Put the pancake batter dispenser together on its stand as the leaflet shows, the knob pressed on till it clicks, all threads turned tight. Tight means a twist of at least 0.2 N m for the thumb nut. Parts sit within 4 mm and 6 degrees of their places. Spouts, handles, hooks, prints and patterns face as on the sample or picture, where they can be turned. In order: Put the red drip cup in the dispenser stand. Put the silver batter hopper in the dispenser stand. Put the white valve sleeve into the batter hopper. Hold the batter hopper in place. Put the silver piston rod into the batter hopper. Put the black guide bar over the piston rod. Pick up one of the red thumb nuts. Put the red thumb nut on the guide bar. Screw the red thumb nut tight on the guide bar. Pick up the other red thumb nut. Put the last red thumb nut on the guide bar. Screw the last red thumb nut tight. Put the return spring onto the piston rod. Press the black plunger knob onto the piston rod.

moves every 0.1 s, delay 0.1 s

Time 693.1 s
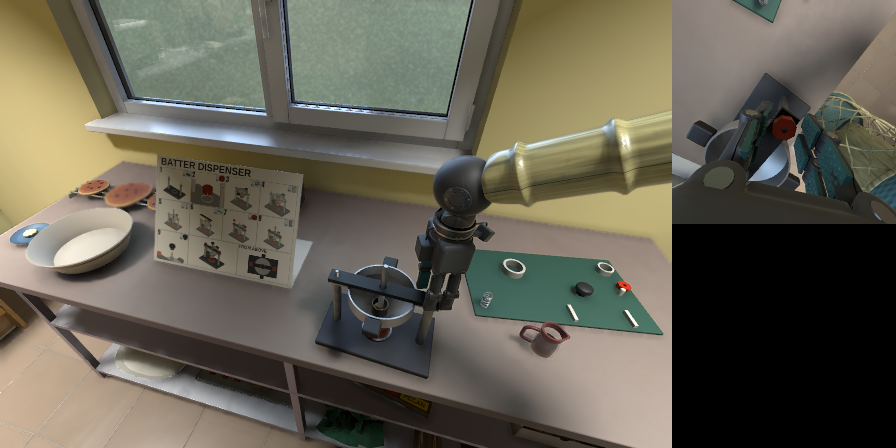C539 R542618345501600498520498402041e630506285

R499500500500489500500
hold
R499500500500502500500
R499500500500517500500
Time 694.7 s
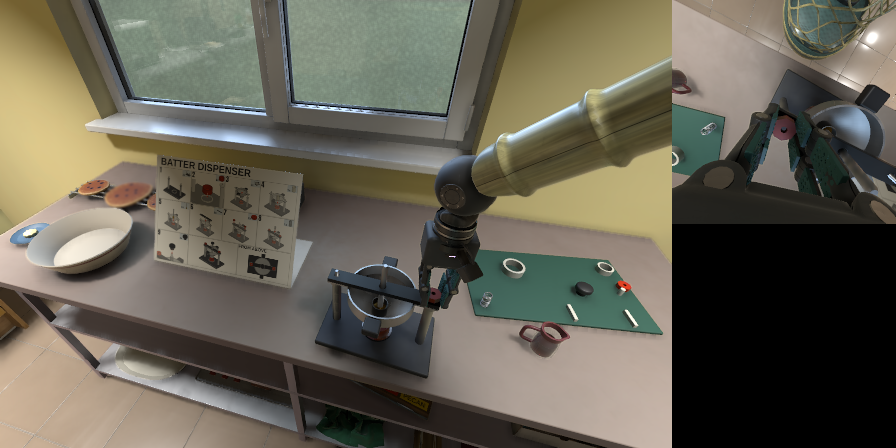C539 R541618345499600498407500536024e594475279

R499501500499558498500
R499501500499559497500e442480496
R499501500499559497500
R499501500499559497500e442487497
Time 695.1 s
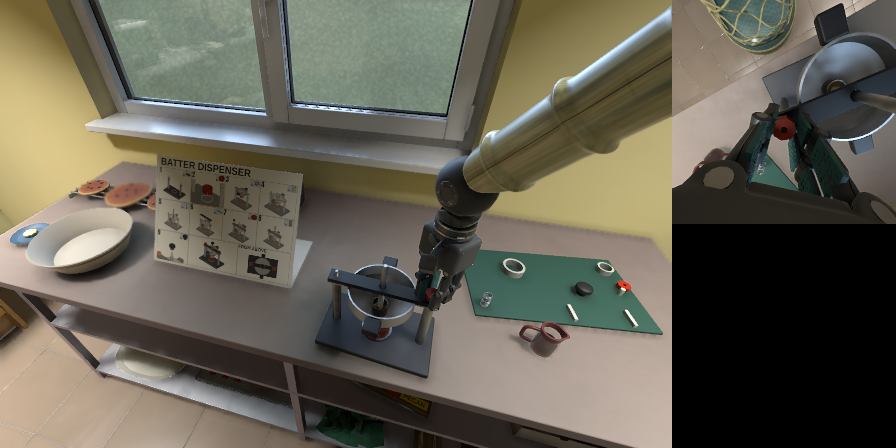C539 R541618345499600498470502595024e571466277

R499501500499558497500
R500501500499558498500
R500501500499558498500e446496498
R500501500499555498500
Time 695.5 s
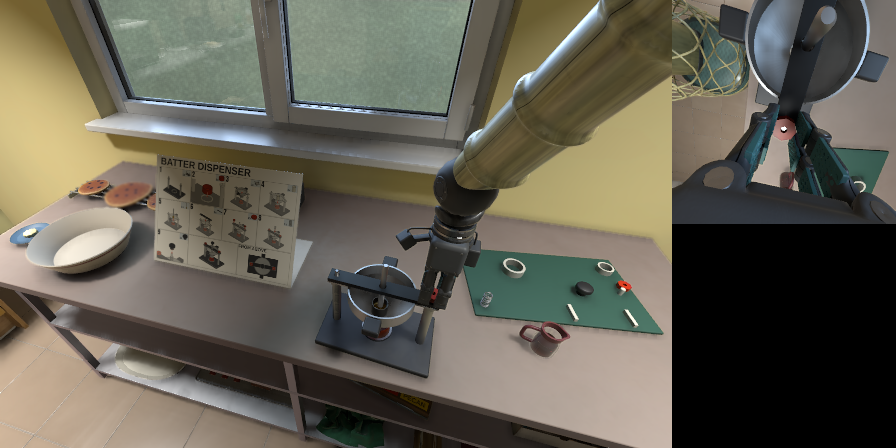C539 R542618345499600498556502583024e548463275

R500501500499551498500e451501499
R500501500499538498500
R500501500499517498500
hold
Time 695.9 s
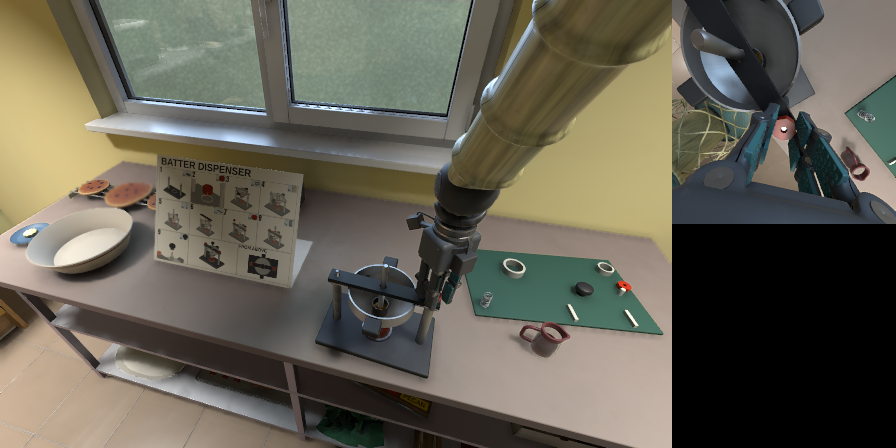C539 R542618345500600498595501532024e534463275

R500501500500500499500
hold
R500501500500499499516
hold
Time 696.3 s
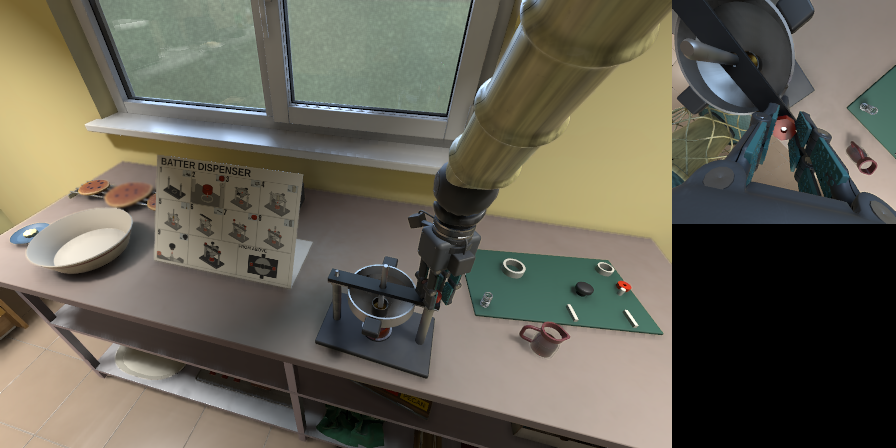C539 R542618345500600497595501531024e534463275

hold
hold
R499499499500495500500
R500499500500486500500
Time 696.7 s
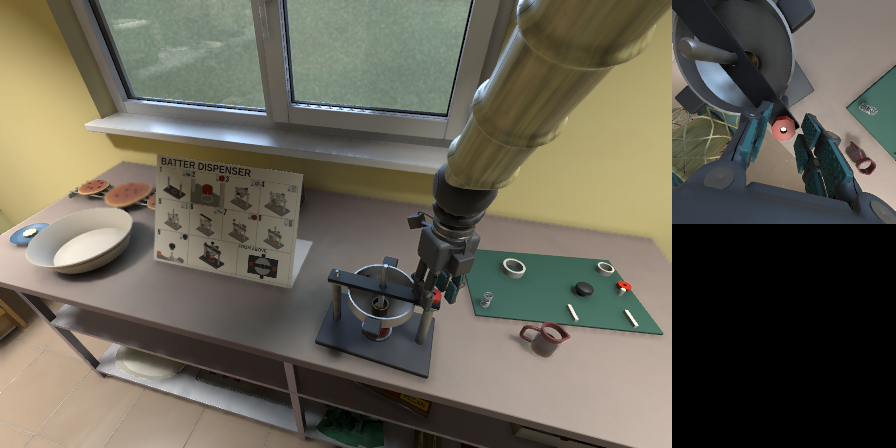C539 R542618345500600497595500532040e534463275

R500500500500472500500e527498501
R500500500500455501500
R501500500500444502500
R500500500499442501500e550503504
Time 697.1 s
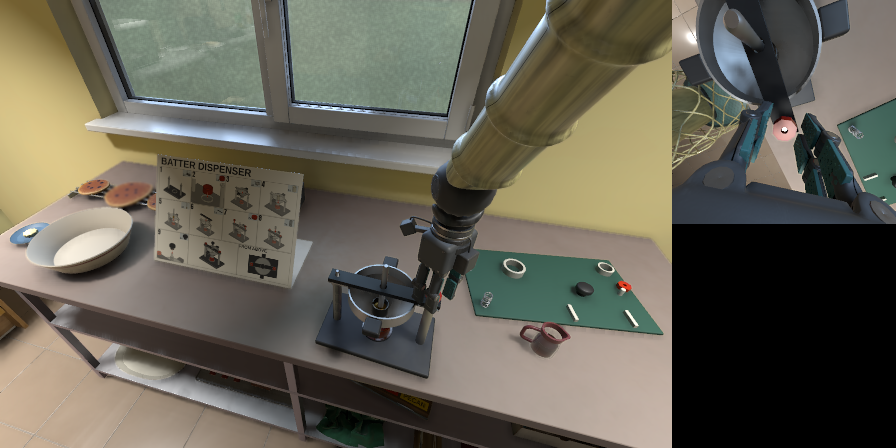C539 R542618345501600498565501576040e550463276

R499500500499442501500
R499500500500442501500
R500500500500441501500e553512504
R500500500499442501500
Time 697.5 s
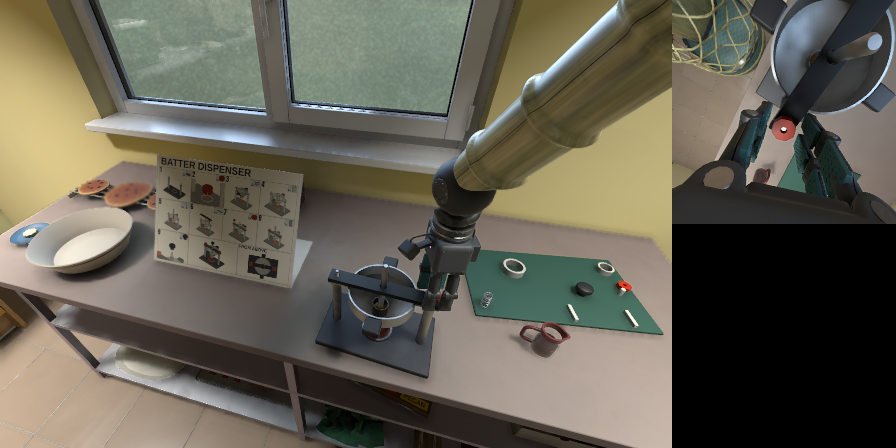C539 R541618344501600498481502598040e572466277

R500500500499442501500
R500500500499442502500e554521506
R500500500499442502500e554526507
R501500500500442501500e550528506
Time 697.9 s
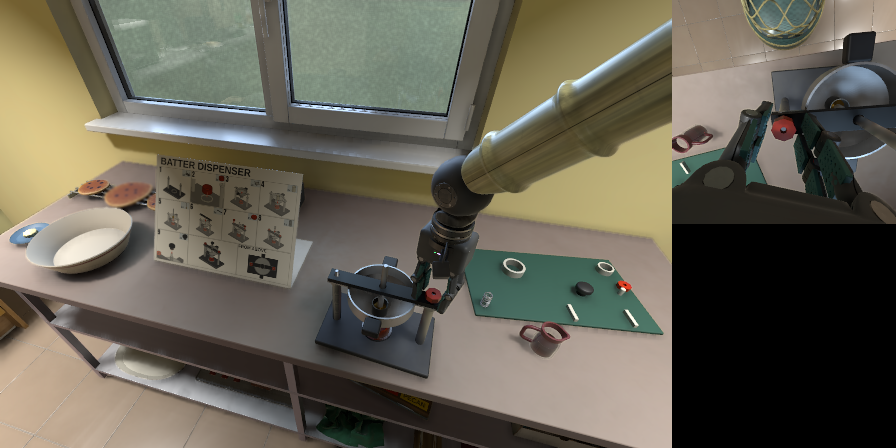C539 R542618345501600497412502547040e596476280

R500500500500442501500
R498500500500442501500e542530506
R499500500500443501500
R500501500499444501500e533529506
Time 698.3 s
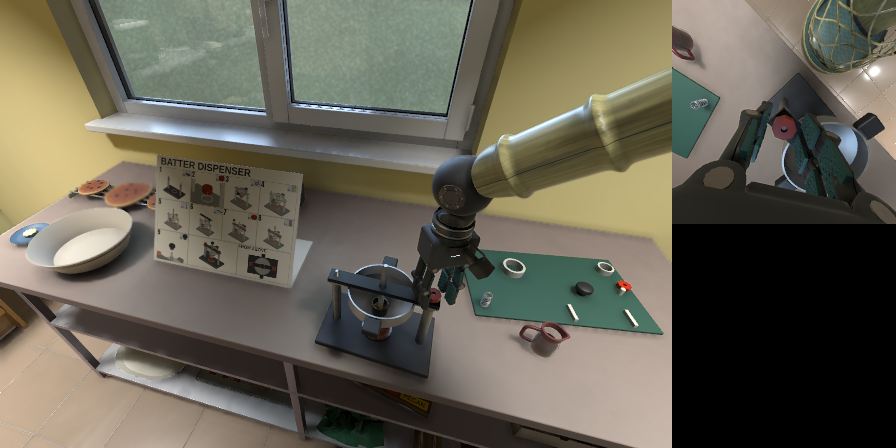C539 R541618345501600498408500460040e614488282

R500500500499451501500
R500500500500465501500
R499500499500479501460e511511502
R499500499500491500500
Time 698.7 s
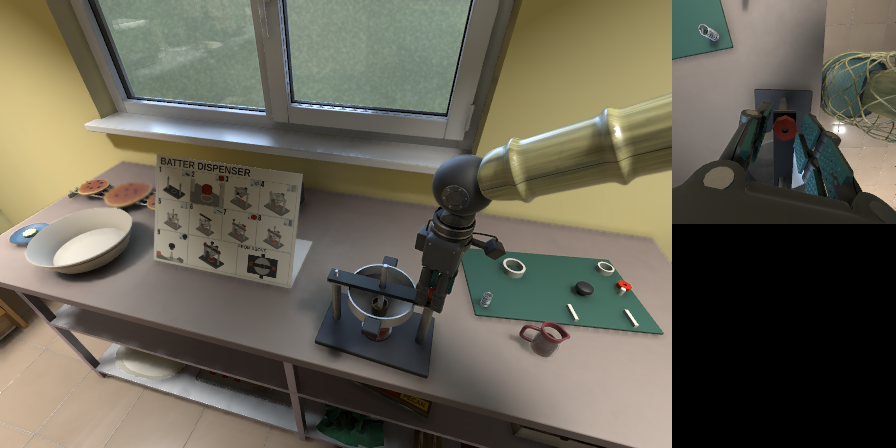C539 R542618345501600498451498413040e622497283

hold
hold
hold
hold
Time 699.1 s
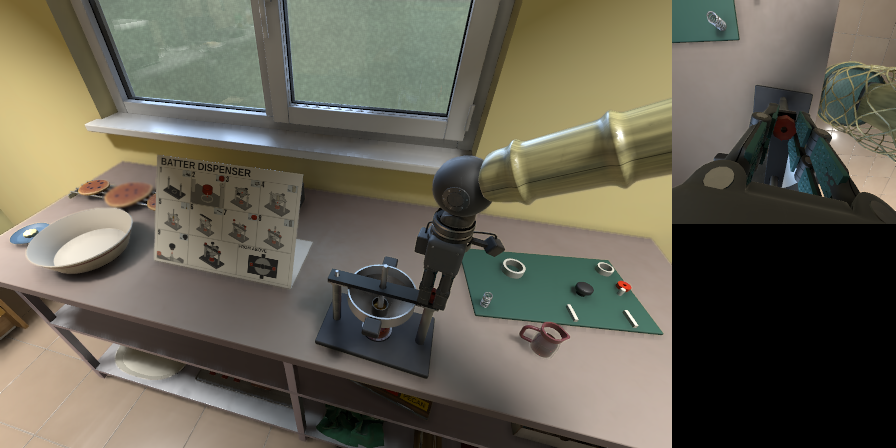C539 R542618345501600498455498411024e623497284

R499500500500507500500
R499500500500521500500e491491499
R499500500500535499500
R499500500500546499500e476477496
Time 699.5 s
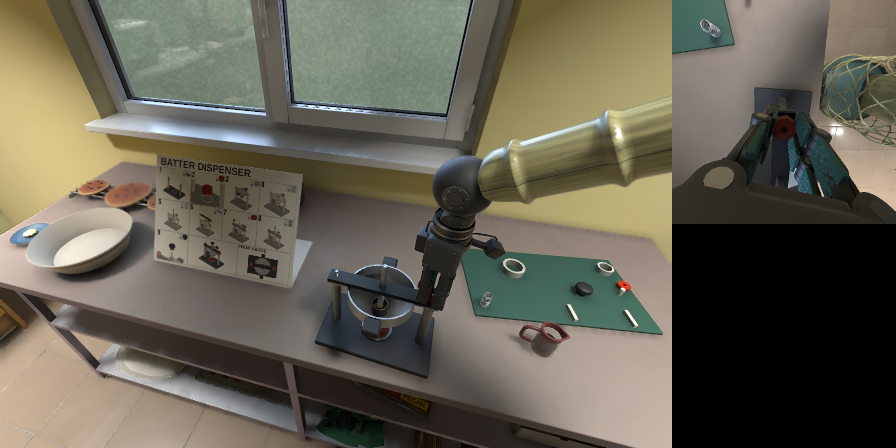C539 R541618345500600498437498423024e618493283

R499501500500554498500
R499501500500557498500e463471495
R499501500500558498500
R499501500500558497500e453470495
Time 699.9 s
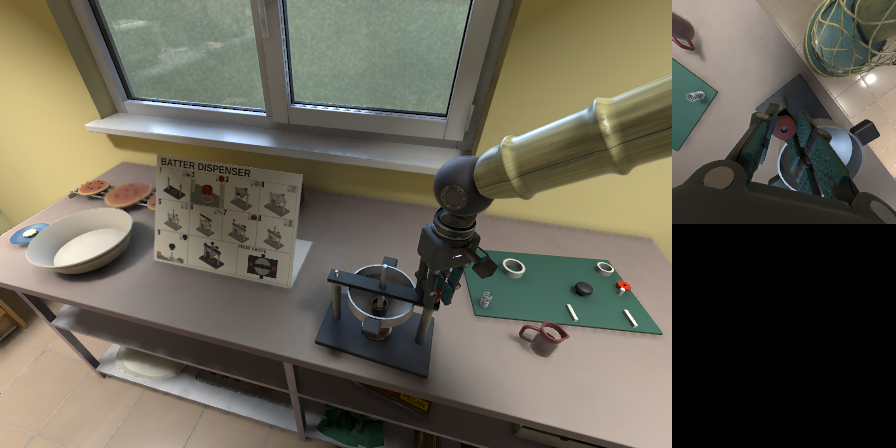C539 R541618345499600498400499494024e604481281

R499501500500559497500
R499501500499559497500
R499501500499559497500e443476496
R499501500499558497500
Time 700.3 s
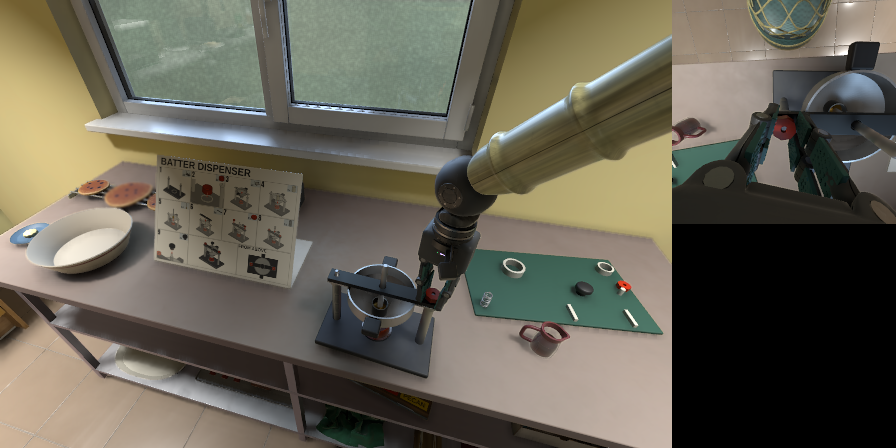C539 R541618345499600498433501574024e583470278

R499501500499558497500e443483497
R499501500499559497500
R499501500499558498500e443490498
R499501500499558498500e446493498
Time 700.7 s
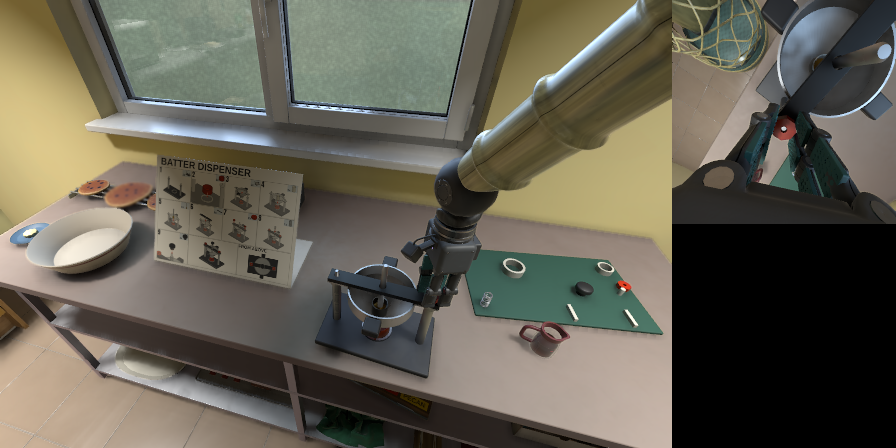C539 R542618345499600498516502599024e560464276

R500501500499559498500
R500501500499558498500e445499498
R500501500499554497500e448502498
R500500500499545498500e461503499
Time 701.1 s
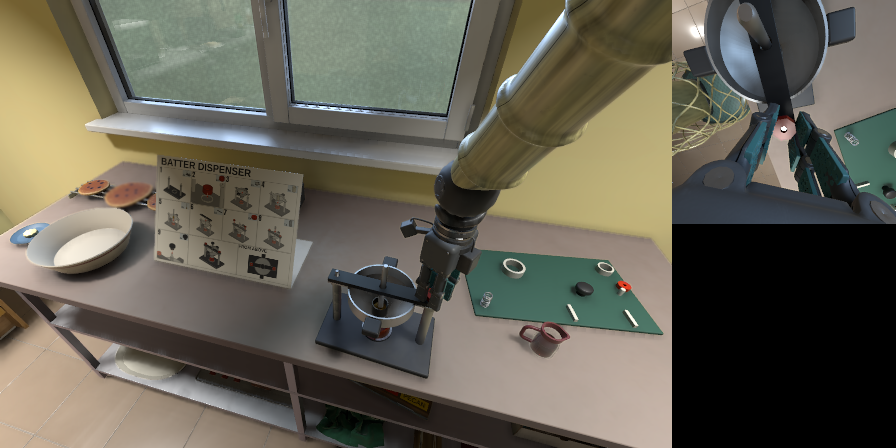C539 R542618345499600498587502549024e539463275

R500500500500532498500e480502500
R500500500500516498500
hold
hold
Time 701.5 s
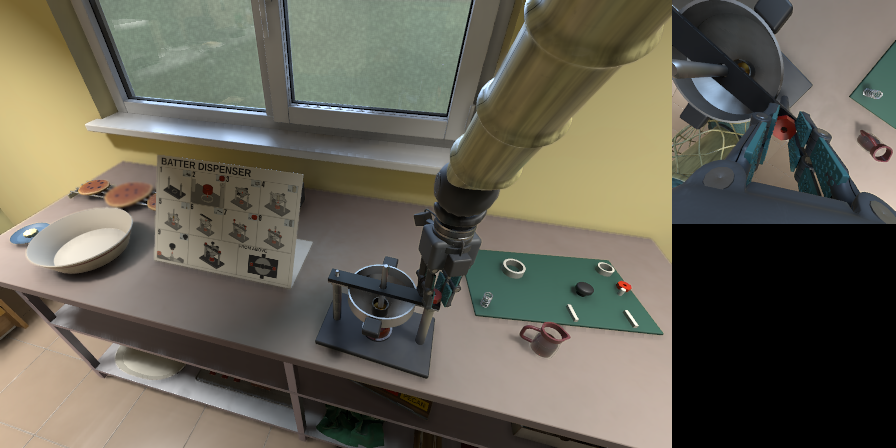C539 R541618345500600498599501511024e534463275

R500500500500499499517
hold
hold
R499500500
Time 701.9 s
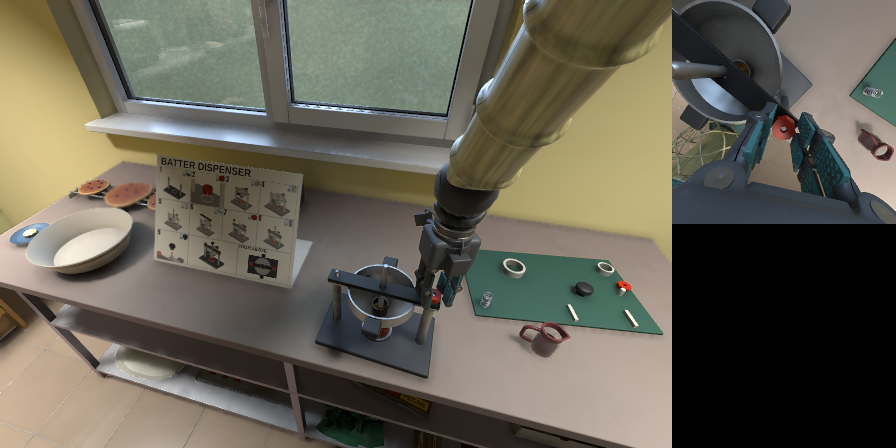C539 R542618345500600498599500512042e534463275

hold
R500500500500492500500
R500500500500482500500
R500500500499467500500e530499502
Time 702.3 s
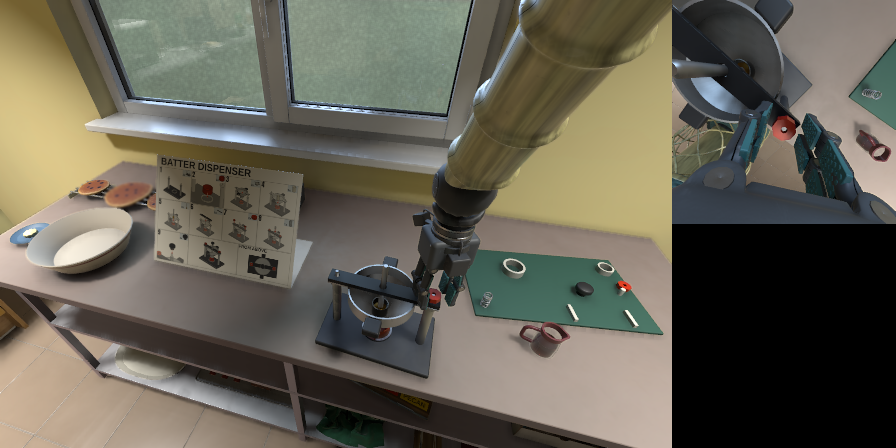C539 R542618345501600498598500521041e536463275

R500500500499451501500
R501500500500443502500
R501500499500442502500e552503503
R499500500500442501500e552506504
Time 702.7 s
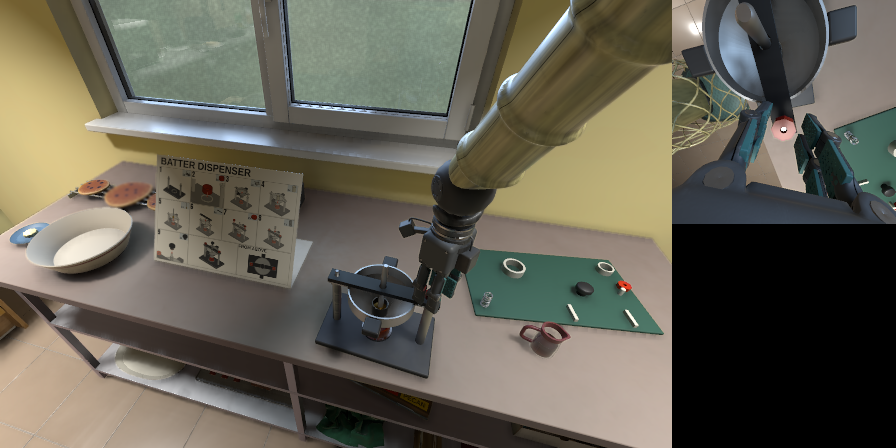C539 R541618344500600498558502582041e557463276

R499500500499442501500
R500500500499442501500e553513505
R500500500500442501500
R500500500500442501500e553519506
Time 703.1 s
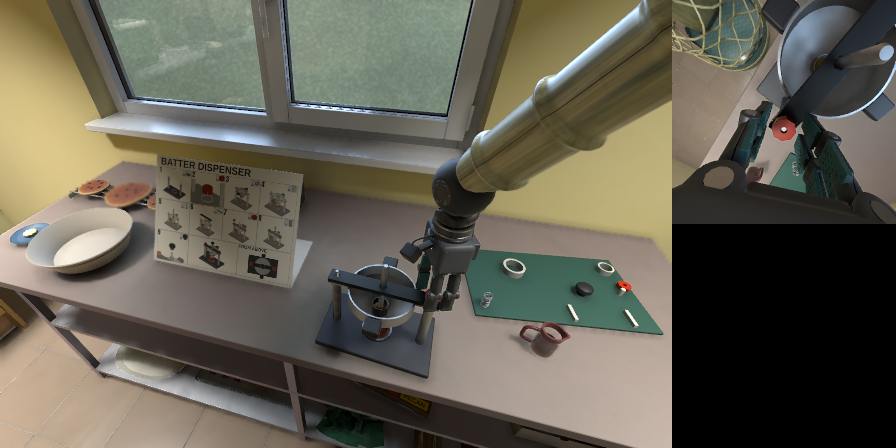C539 R541618344501600497472503596041e580469278

R499500500499442501500
R500500500499442501500e551526506
R500500500500442502500
R499500500500442502500e545530506
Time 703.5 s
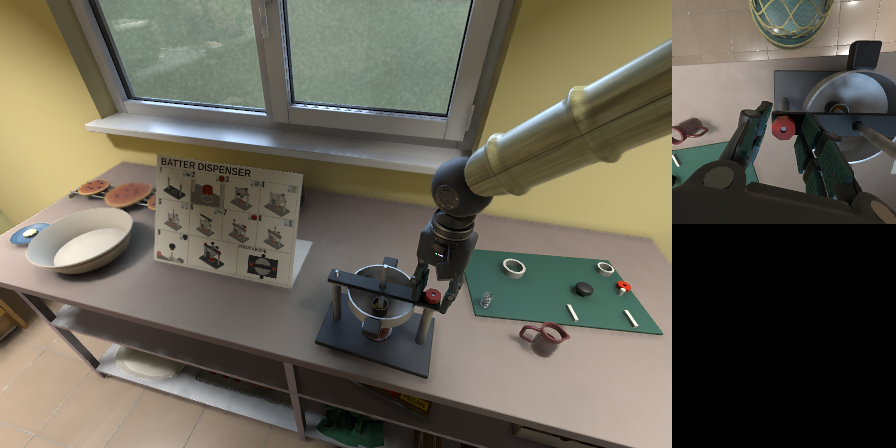C539 R542618344501600497408502538041e602480280

R499500500499442501500
R500500500499443501500e536530506
R500500500500444501500
R500500500500454501500e524524504
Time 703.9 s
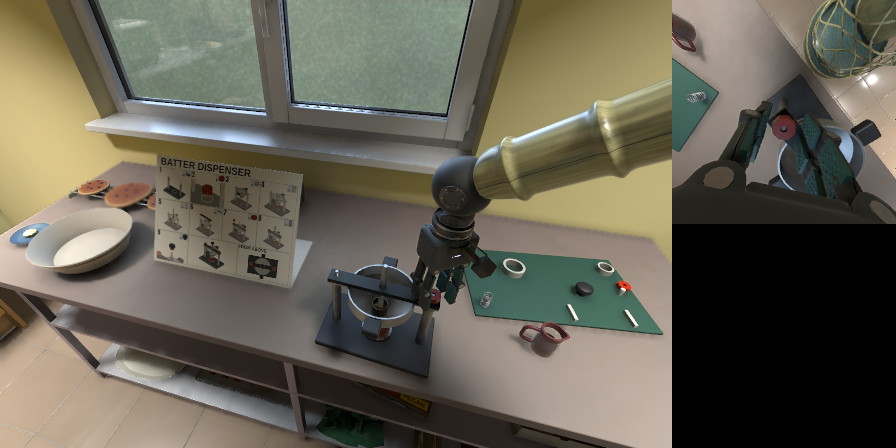C539 R542618345501600497412499453041e618492283

R499500500500469501460
R499501500500483500500
hold
hold
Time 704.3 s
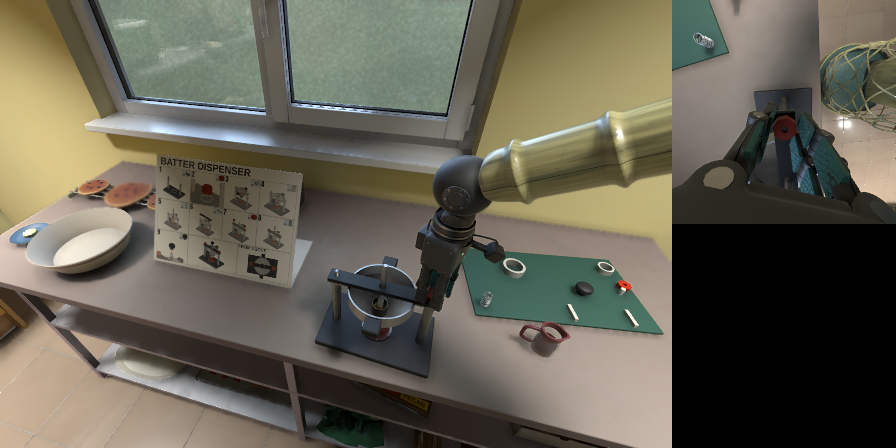C539 R541618345501600498439499421025e622497284

R499500500500501500500
R499500500500513500500e496496500
R499500500500530500500
R499500500500543499500e479478496
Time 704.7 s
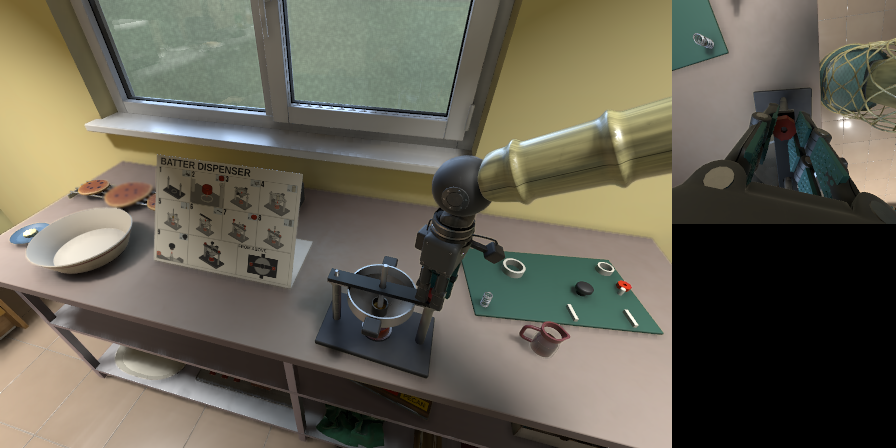C539 R541618345501600498428499431024e619494283

R499500500500551499500
R499500500500556498500e465471495
R499500500500558498500
R499500500500558498500e455469495
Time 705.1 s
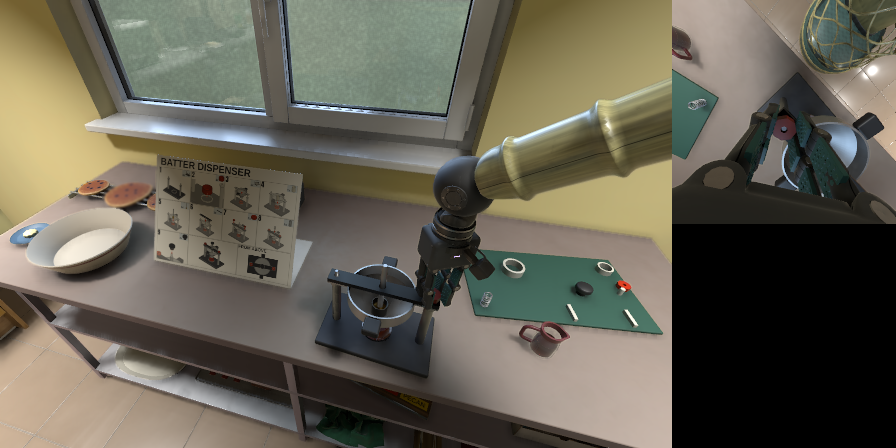C539 R541618345500600497400500503024e606482281

R499500500500558497500e452471496
R499500500499559497500
R499500500499558497500e444475496
R499500500499558497500
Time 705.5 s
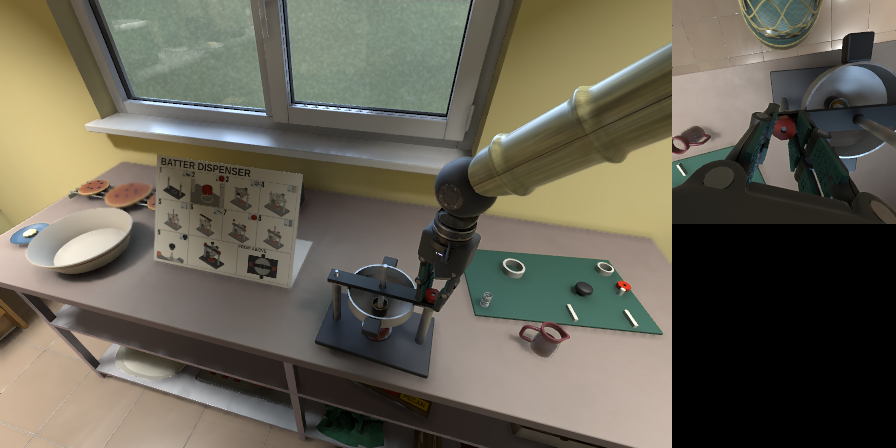C539 R541619345499600498440501580024e586471279

R499500500499559497500e443482496
R499500500499559497500
R499500500499558498500e444489497
R499500500499553498500
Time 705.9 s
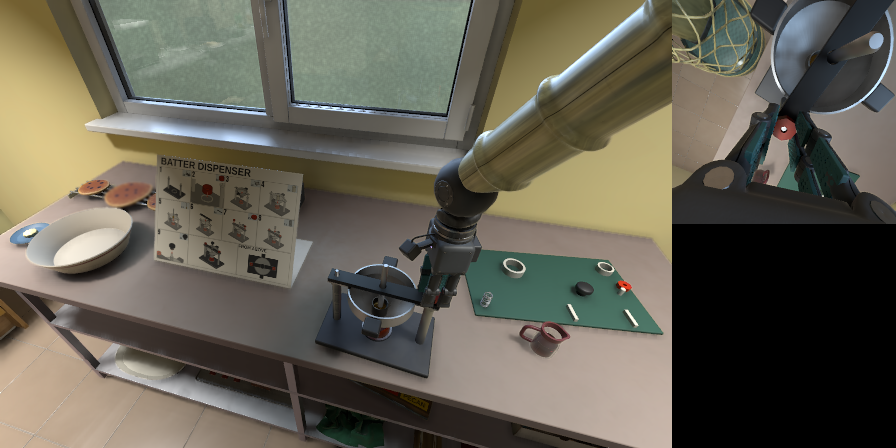C539 R541618345499600498526502597024e562464277

R499500500499546498500e456495499
R500500500499538498500
R500500500500528498500
R500500500500522498500e478500499
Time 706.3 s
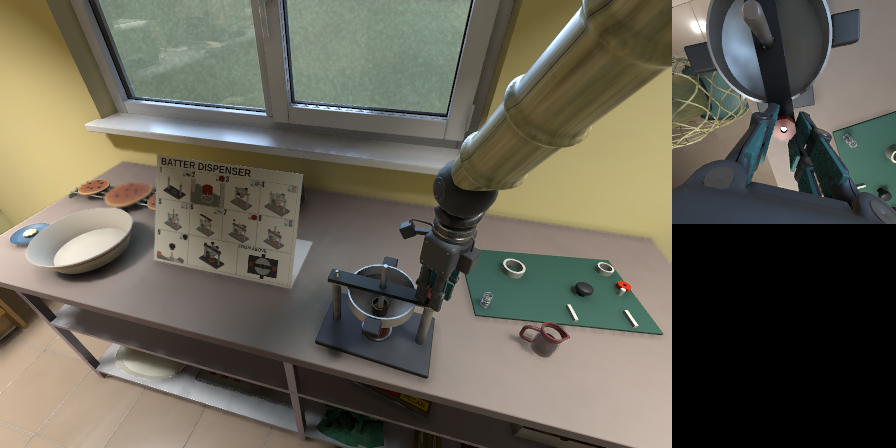C539 R542619345500600498579502561024e548463276

R500500500500520499500
R500500500500514499500
R500500500500497500500
hold
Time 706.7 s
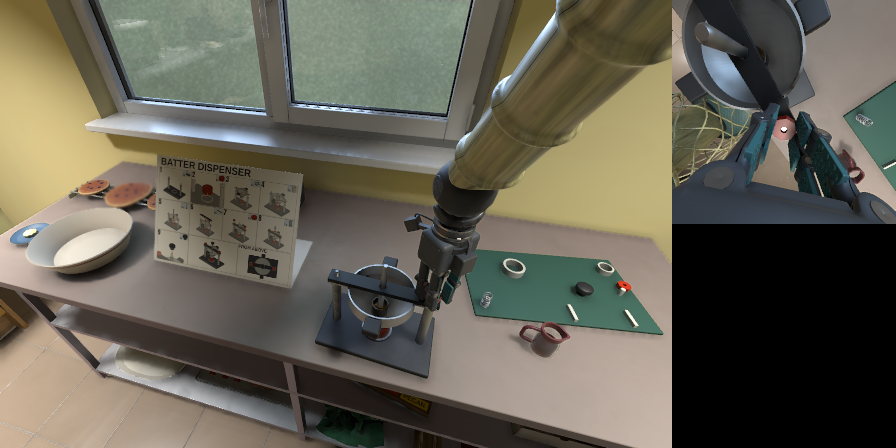C539 R542619345500600498590501543024e545463276

hold
hold
hold
R500500500500498500517
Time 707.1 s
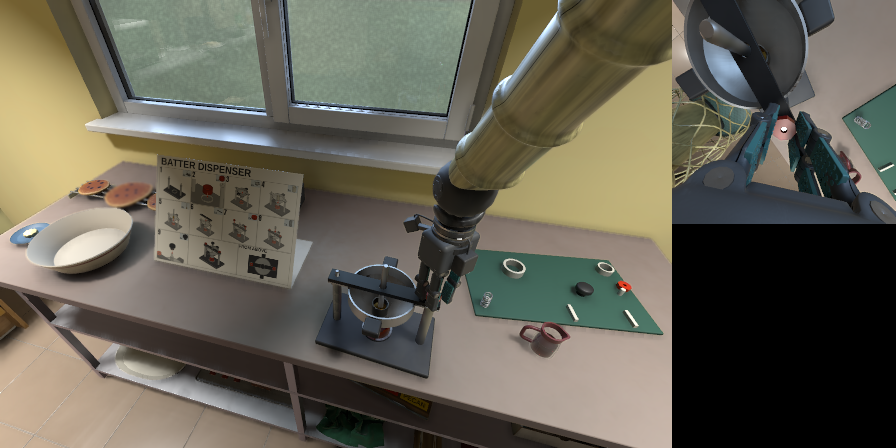C539 R542619345500600498588501547024e545463276

hold
hold
hold
R500498500
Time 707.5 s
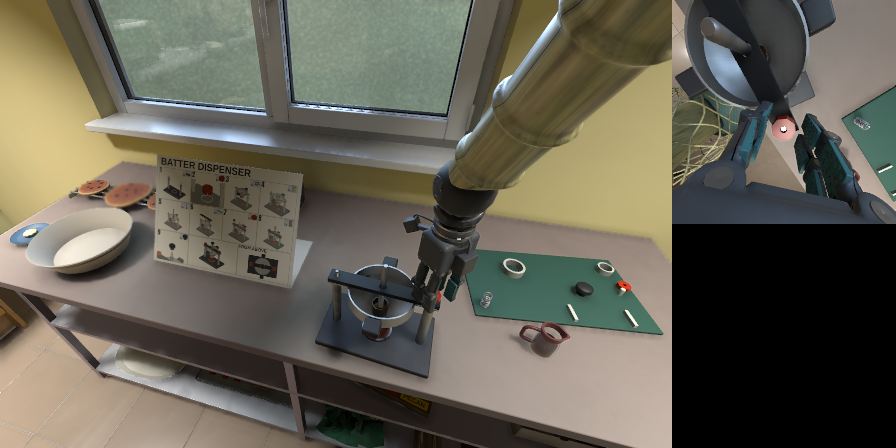C539 R542619345500600498587501548041e545463276

R501489500
R505481501500498500500
R518478505500493500500e522493487
R534481509500487501500
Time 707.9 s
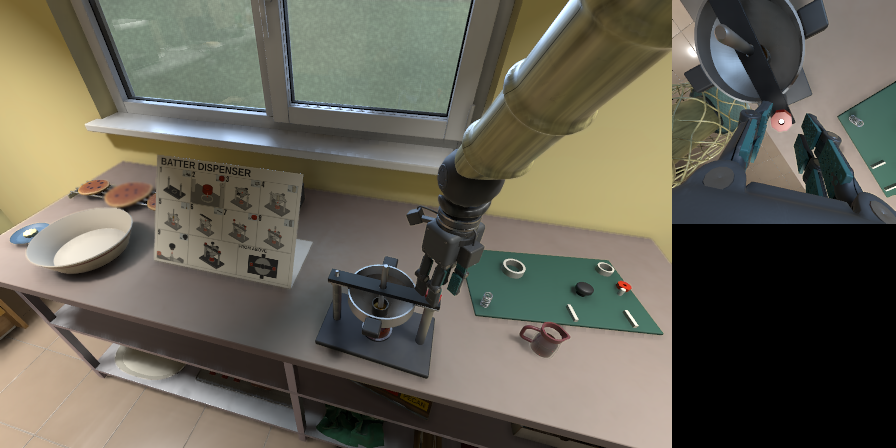C539 R546612346500600498585501553041e550460271

R550490513501481501500
R559497516501477500495
R561502517501476500500e562513504
R562506518501476500500e564517504
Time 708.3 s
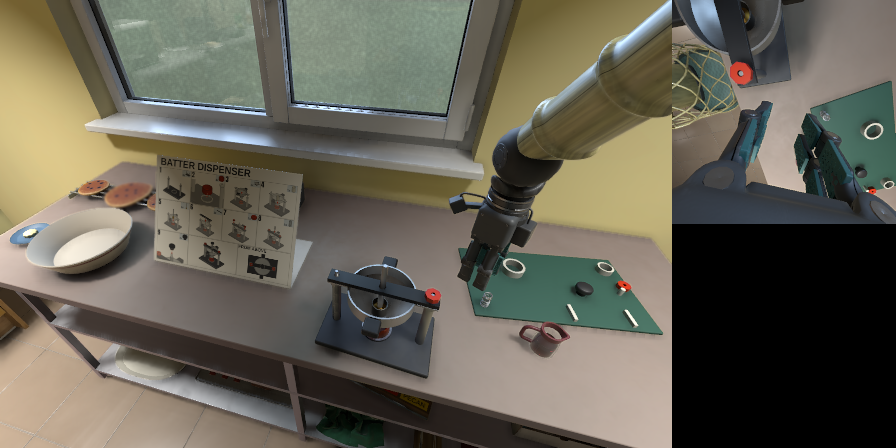C539 R569609352499600499564501577041e575463271

R563509517501476500500e559520504
R562510517501476499500e556523504
R561511517500476499500e554526503
R561513518500476499500e552529503
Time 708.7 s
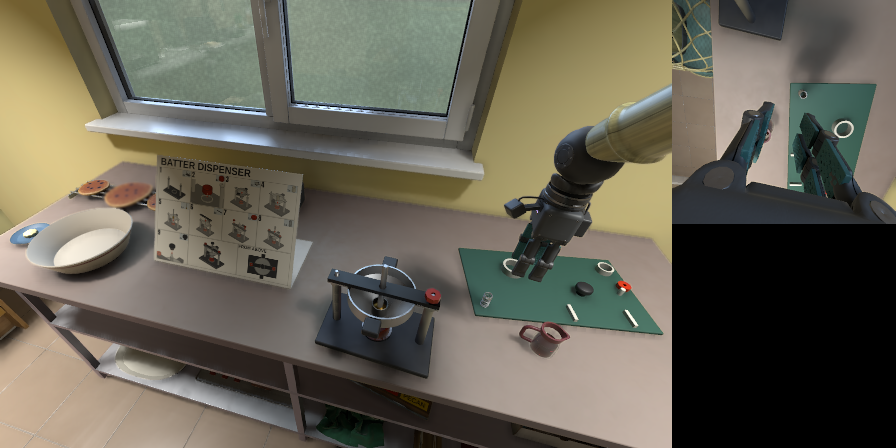C539 R597613359499600499531501595036e601473272

R561515518501476499500e550531502
R561515517501476499500e548533501
R560515516501476499500e545534501
R560516517501476499500e542536502
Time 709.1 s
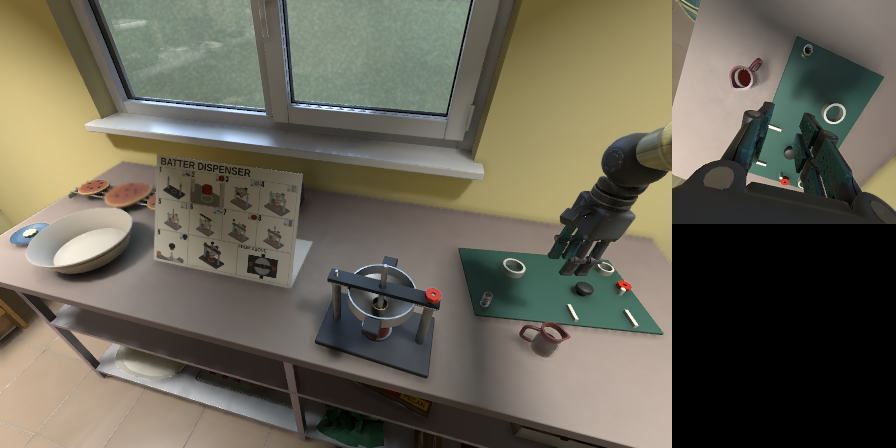C539 R624620366499600499495501600036e623488272

R560518518500477499500e539539503
R559520517500477499500
R559521517501476499500
R558521517501477499500
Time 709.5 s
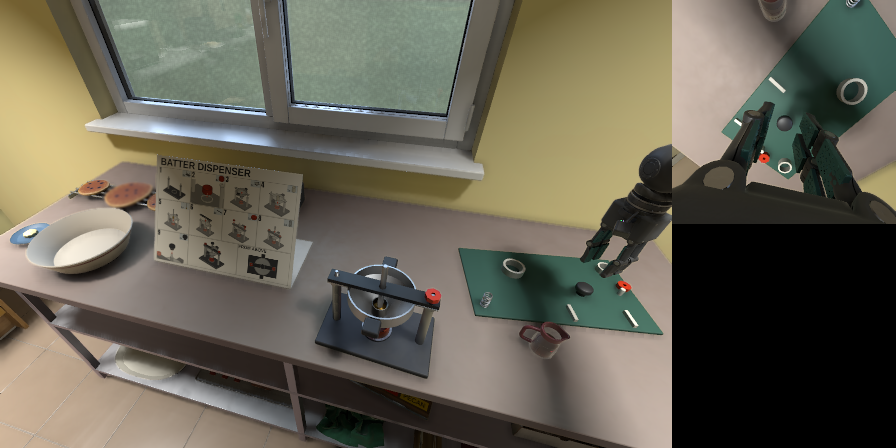C539 R651629373499600499460501592036e639506273

R557523518501477499500e526545508
R556526517501478499500e523547509
R550529515501480500500e517545511
R540528512501484500500e511538512
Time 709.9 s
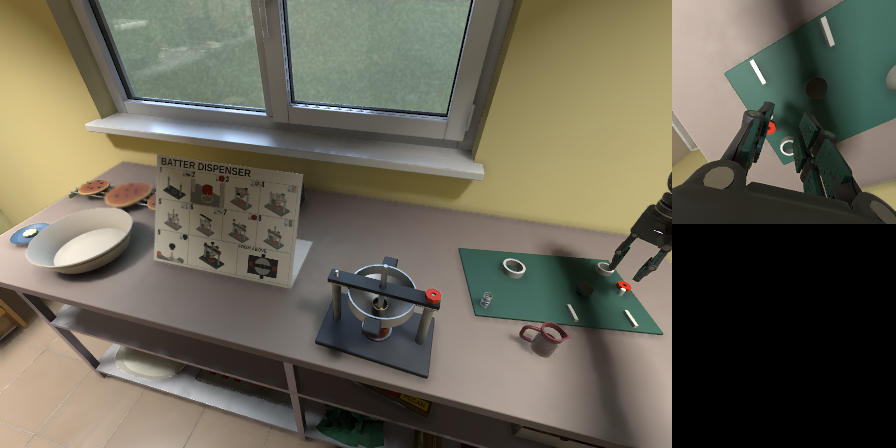C539 R675640380499600499433500574036e649526277

R522524508501490499500e506526510
R506518504e502514507
R499510503501499499500e500507504
R498504502
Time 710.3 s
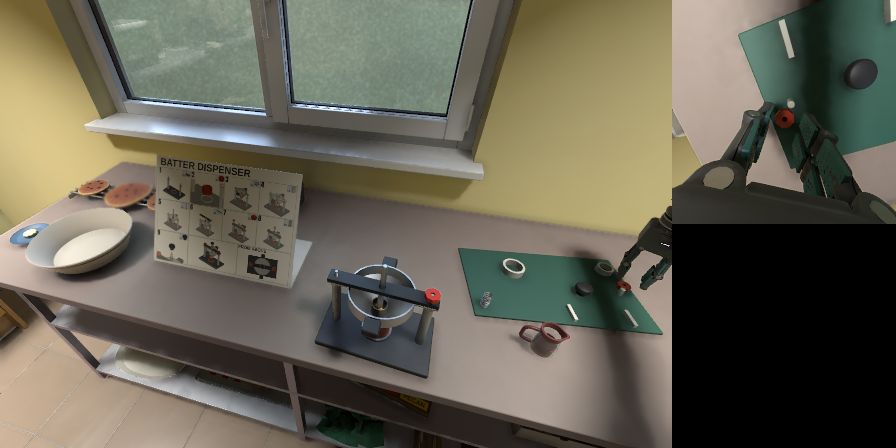C539 R682649382499600499426500568036e651535281

hold
hold
hold
hold
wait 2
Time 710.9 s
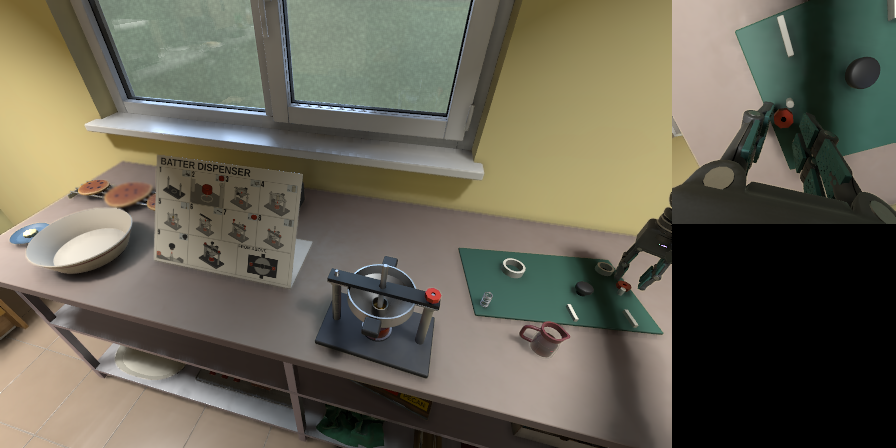C539 R682649382499600499426500568036e651535281

R499499501
hold
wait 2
R500507500
R500514500
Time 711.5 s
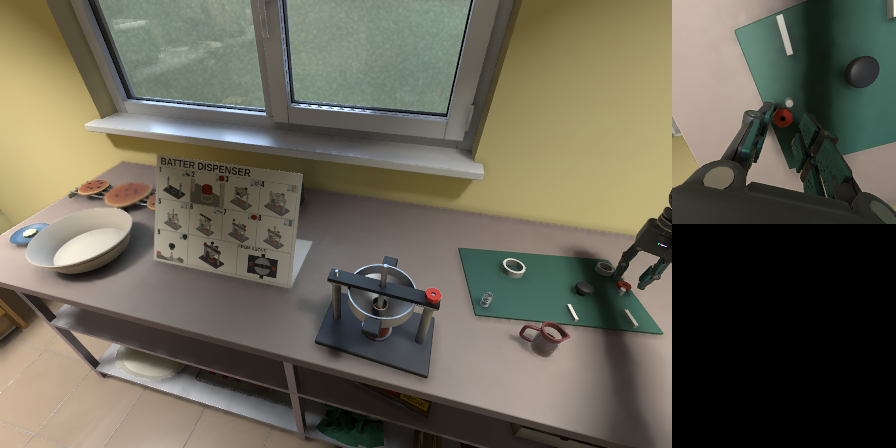C539 R682649383499600500426500568036e651535281

R499516500
R499511500
R500507500
R500505500
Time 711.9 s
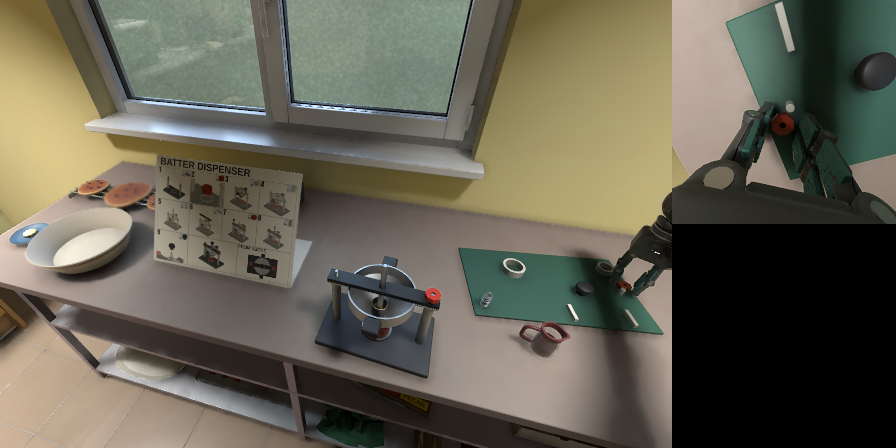C539 R681656382499600499426500568036e650538283

R499504500
R499503500
hold
hold
